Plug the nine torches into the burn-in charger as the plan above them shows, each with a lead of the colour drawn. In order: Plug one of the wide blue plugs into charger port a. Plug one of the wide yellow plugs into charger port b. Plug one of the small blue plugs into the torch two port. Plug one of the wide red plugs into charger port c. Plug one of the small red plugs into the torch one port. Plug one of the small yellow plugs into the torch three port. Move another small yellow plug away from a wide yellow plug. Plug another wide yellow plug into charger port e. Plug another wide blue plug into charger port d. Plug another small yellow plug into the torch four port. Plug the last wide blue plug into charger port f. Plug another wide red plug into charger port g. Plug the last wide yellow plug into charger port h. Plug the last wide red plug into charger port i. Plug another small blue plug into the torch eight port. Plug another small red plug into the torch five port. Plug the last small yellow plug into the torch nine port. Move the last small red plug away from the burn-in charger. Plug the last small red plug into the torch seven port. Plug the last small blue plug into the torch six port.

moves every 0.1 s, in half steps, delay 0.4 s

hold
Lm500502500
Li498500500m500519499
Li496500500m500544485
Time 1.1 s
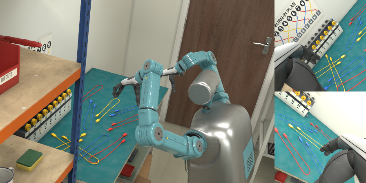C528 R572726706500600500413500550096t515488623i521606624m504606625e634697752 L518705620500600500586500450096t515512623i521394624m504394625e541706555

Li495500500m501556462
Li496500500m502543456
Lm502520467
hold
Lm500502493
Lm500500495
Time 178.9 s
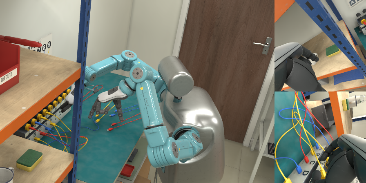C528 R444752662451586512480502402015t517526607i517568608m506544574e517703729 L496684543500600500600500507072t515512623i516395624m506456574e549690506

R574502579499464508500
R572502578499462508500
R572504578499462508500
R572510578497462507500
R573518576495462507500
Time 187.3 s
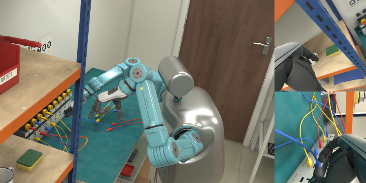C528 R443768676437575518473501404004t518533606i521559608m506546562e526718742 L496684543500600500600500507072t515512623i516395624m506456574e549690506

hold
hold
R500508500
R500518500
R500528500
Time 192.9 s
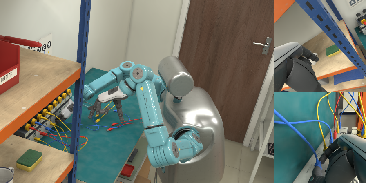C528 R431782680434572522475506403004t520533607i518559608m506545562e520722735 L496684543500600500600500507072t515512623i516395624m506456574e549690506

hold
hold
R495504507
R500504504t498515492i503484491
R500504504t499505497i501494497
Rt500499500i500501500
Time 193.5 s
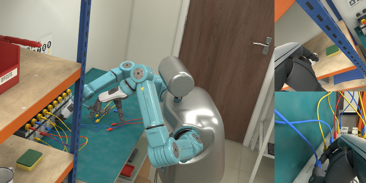C528 R431782680435573522475506403004t520532607i518559608m506545562e519722735 L497684543499600500600501507072t515512623i516395624m506456574e549690506

Rt500498500
Rt501497501i500502500
Rt501496501i500502500
Rt500495500i499506500m500500502
Rt499497499i499506499m500499506
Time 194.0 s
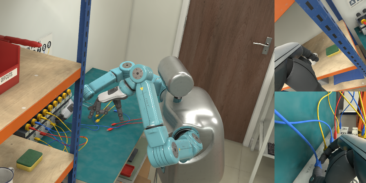C528 R431782680435572522474506404004t519533606i518559608m506545562e520722735 L496684543500600500600500507072t515512623i516395624m506456574e549690506

Rt498499499m500499509
Ri500501500m500498508
R503498499t498501500m500500506
R508492497
R515484495m500501502
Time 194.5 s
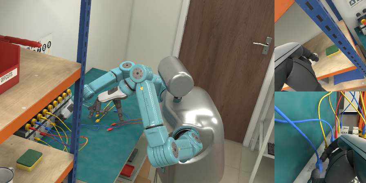C528 R431783680435572522474506404013t520527607i518566608m506544564e520722736 L496684543500600500600500507072t515512623i516395624m506456574e549690506

R530476490
R544472487m500500501
R556476488
R566486492500496500500t500497500i500502500
R576496498498484499500
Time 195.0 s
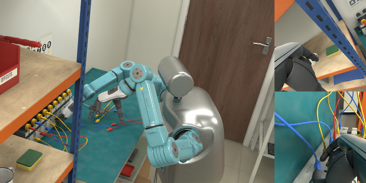C528 R432781680435572522474506404012t517528606i518567608m506543573e521722736 L496684543500600500600500507072t515512623i516395624m506456574e549690506

R582504505498472499500
R582508509498462499500t500499500e559486541
R579508512498456499500e561486537
R571506511496456499500e555492530
R561506509496458499500e545508522
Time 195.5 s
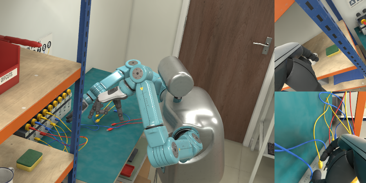C528 R448776677434572519479506402015t517526606i518568608m506543574e529721744 L496684543500600500600500507072t515512623i516395624m506456574e549690506

R558508510496456499500e542520519
R564510513496450499500
R568508512496448499500
R572508514496448499500
R575508513496452499500
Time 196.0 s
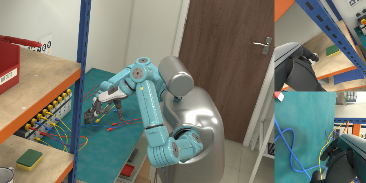C528 R468778679432573493515504401016t517525606i518569608m506543574e544720753 L496684543500600500600500507072t515512623i516395624m506456574e549690506

R575508511496460499500
R574508510497470497500
R567510510499482497500
R555508507500490500500
R540506503
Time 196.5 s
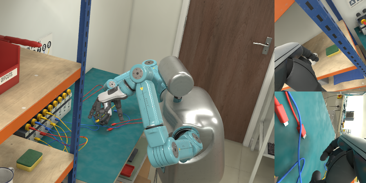C528 R487780681443573462557502418016t517525606i518569608m506543574e554723757 L496684543500600500600500507072t515512623i516395624m506456574e549690506

R523502503
R510502502
hold
R500500500
hold
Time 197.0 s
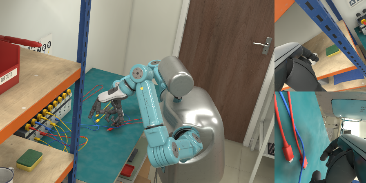C528 R503782683450573453569500428016t517525606i518569608m506543574e564723759 L496684543500600500600500507072t515512623i516395624m506456574e549690506

Rt500502500i500497500
R495504496i500498499
R491510490t501507498i501493497m500500498
R484520485501498498500t500501500i500499500m500500501
R480526481t500504499i501495499m500500499
R483530483t499498501i499502501m500500501
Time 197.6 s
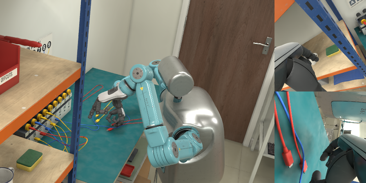C528 R505782683450573453569500428016t517525606i518568608m506543574e565723760 L496684543500600500600500507072t515512623i516395624m506456574e549690506

R489530489500498500500t500499501
R493524495i499503501
R498518499
R504510501
R505504504
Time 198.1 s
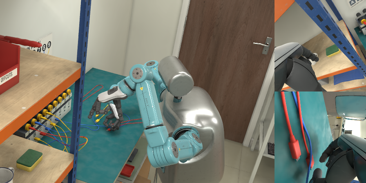C528 R501788679451573452570500428009t517529606i518564607m506543574e557725758 L496684543500600500600500507072t515512623i516395624m506456574e549690506

R509500510
R514500514
R516500515
R514500512
R509500510
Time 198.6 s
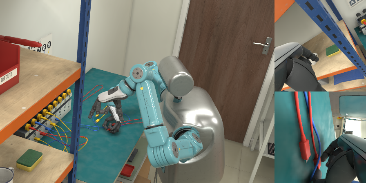C528 R501791679452573452570500429012t517528606i517566608m506543574e555726757 L496684543500600500600500507072t515512623i516395624m506456574e549690506

R504500506
hold
Rt501500500
Rt501502500i500498500
Rt501505500i501495500
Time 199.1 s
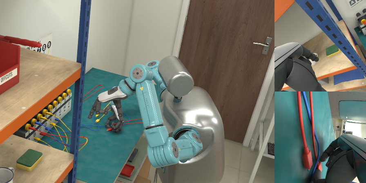C528 R504791682452573452570500429012t517528607i517566608m506543574e560725759 L496684543500600500600500507072t515512623i516395624m506456574e549690506

hold
Ri500495500
Ri500495500
Rt500498500i500497500
Rt501505497i501493497m500500499
R500502500t502514493i503486492m500500497
Rt502518491i503484490
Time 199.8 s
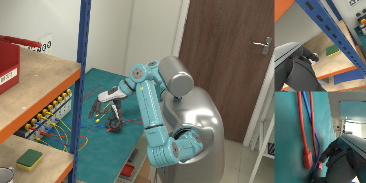C528 R504791683452573452570500429005t517532607i518561608m506543574e560725759 L496684543500600500600500507072t515512623i516395624m506456574e549690506

Rt502516492i503485491m500500497
Rt502517491i502483490m500500497
Rt502519489i502481488m500500497
Rt502520488i504480487m500500497
Rt502521488m500500497
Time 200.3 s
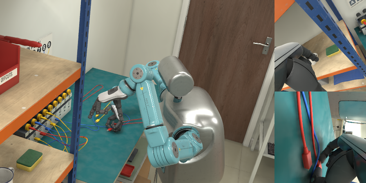C528 R504791682452573452570500429004t518533606i520559608m506543572e560725759 L496684543500600500600500507072t515512623i516395624m506456574e549690506

Rm500500497
Rm500500497
hold
Rm500501498
R500498500
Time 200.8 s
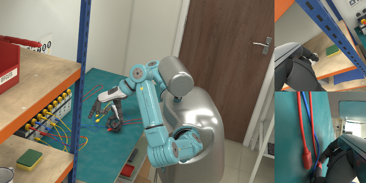C528 R504791683452573452570500429003t518533607i519559608m506544567e560725759 L496684543500600500600500507072t515512623i516395624m506456574e549690506

R500492500
R500478500t503520488i504480487m500501499
R500464500t502516491i503484490m500501498
R500458500t501511494i502487493
R500456500t501510495i502489494
R500460500
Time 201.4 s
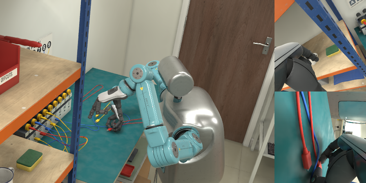C528 R504791683452573452570500429004t517533607i519559609m506544564e561725759 L496684543500600500600500507072t515512623i516395624m506456574e549690506

R500470500
R500482500
hold
hold
R500500500
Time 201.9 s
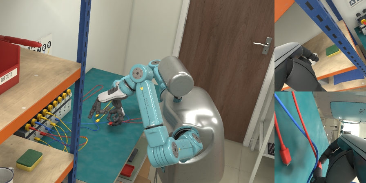C528 R504780683452573452570500429005t517533607i518559609m506545562e564723759 L496684543500600500600500507072t515512623i516395624m506456574e549690506

hold
R501498498
R500492496
R497482492500502500500
R494466487500504500500
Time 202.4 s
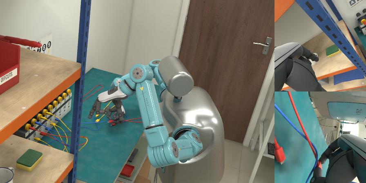C528 R504778683452573452570500429005t518533607i518559609m506545562e564723759 L496684543500600500600500507072t515512623i516395624m506456574e549690506

R493450480500506500500
R491436473501510498500
R489424468501518498500
R484414464500526500500
R481410462500532500500t501511494i502488493m500500501
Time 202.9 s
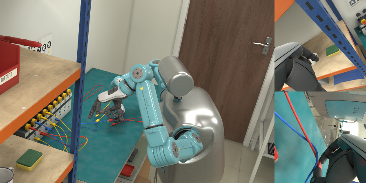C528 R503774681451573453569500428005t518533607i518559609m506545562e564722759 L496684543500600500600500507072t515512623i516395624m506456574e549690506

R475416466501534498500
R467428474499536497500t502514493i503486492
R459448484498534499500t502516492i504485491e465480490
R452466491500530500500t502514493i503486492e465478490
R444486501500530500500t501516491i503485490
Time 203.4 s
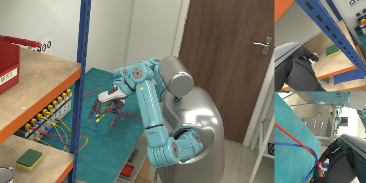C528 R500756674445574462557500418005t518533607i518559609m506545562e561720759 L496684543500600500600500507072t515512623i516395624m506456574e549690506

R438506510501532498500t502518490i504483489
R434524521501538498500t502517490
R431538526500542500500t502517490
R428552529500542500500t503519489i504481488
R426558533501542498500t502521487i504480486
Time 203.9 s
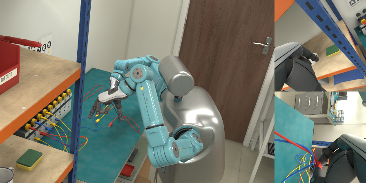C528 R488741670436575482528500404005t518533607i518559609m506545563e552716756 L496684543500600500600500507072t515512623i516395624m506456574e549690506

R425562537501538498500
R422564540500534500500e469506486
R422560540502524501500i504480486
R425552537502516501500
R436544531
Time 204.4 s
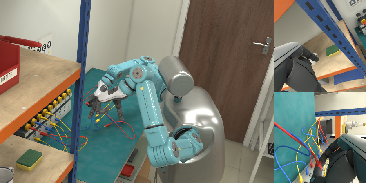C528 R469752677436576506491500400004t518533607i518559609m506545563e545717754 L496684543500600500600500507072t515512623i516395624m506456574e549690506

R445532525500504500500
R458518518
R472510510t502518489i504482488
R485504505t501514492i503486491m500500499
Rt501510495i502489494
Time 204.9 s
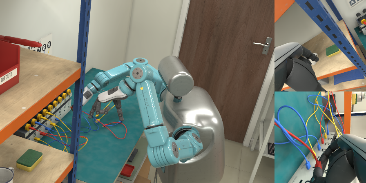C528 R449766687438577519472501404004t518533607i518559609m506545563e537720749 L496684543500600500600500507072t515512623i516395624m506456574e549690506

hold
hold
hold
hold
hold
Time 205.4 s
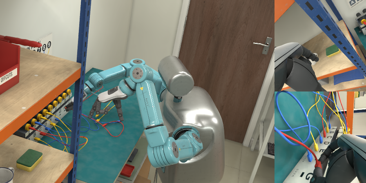C528 R443769690439577519471501404004t518533607i519559609m506545562e533720747 L496684543500600500600500507072t515512623i516395624m506456574e549690506

R500508500
R500518500
R499530502
R499538502502498501500
R498540499
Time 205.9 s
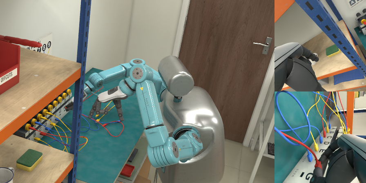C528 R443769690438576519471501404005t518533607i518559609m506545562e534720747 L496684543500600500600500507072t515512623i516395624m506456574e549690506

R498540499
R494532500501500498500
R488526504
R483516506
R480508507
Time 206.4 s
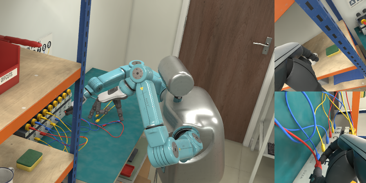C528 R442776690438576519472502404005t518533607i518559609m506545562e533723747 L496684543500600500600500507072t515512623i516395624m506456574e549690506

R481502505e487494490
R485500505
hold
hold
Rt501513494i503487493m500500501
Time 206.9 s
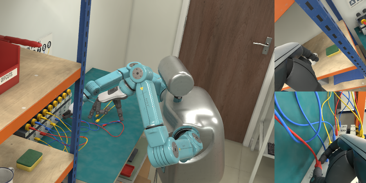C528 R439782691439577520472502404005t518533607i518559609m506545562e530725745 L496684543500600500600500507072t515512623i516395624m506456574e549690506

Rt501515492i503486491
Rt501517491i503484490
Rt501512494i500488493
Rt501511494
Rt502513493i502487492
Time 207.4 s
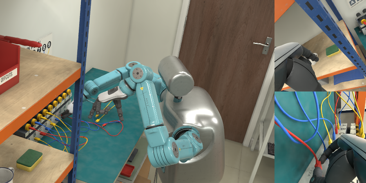C528 R437782692439576520472502404004t518533607i519559609m506545562e529724744 L496684543500600500600500507072t515512623i516395624m506456574e549690506

Rt501510495i498490494
hold
R500500500i494490493
Rt503510495
Rt503511495
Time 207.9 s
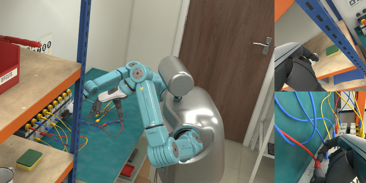C528 R437782692439576520472502404004t517533607i525558609m506545563e529724744 L496684543500600500600500507072t515512623i516395624m506456574e549690506

R499500502492500503500t503513493i502486492
R501500503483500506500t502516491i502485490
R501500503485500505500t502518490i503483489
R499502504t502520488i504482488
R497502501
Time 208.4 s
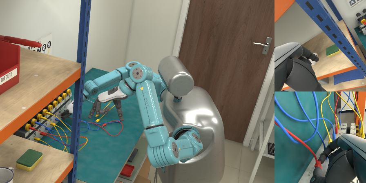C528 R437782691439576519472502404004t518533607i519559609m506545563e529724744 L496684543500600500600500507072t515512623i516395624m506456574e549690506

hold
R495502502t502521487i504480486
hold
R492502503
R490504504
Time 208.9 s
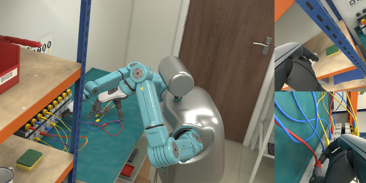C528 R437782692436576513472493404004t519533607i519559609m506545563e531726745 L496684543500600500600500507072t515512623i516395624m506456574e549690506

R489502506
R487502506
hold
R489504506
hold
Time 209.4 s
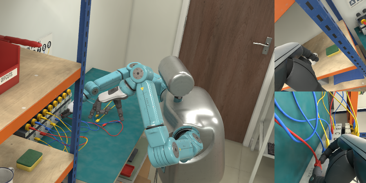C528 R437782691436576513472493404004t520533607i518559609m506545563e530726745 L496684543499600500600500507072t515512623i516395624m506456574e549690506

hold
hold
Rt499521489
hold
hold
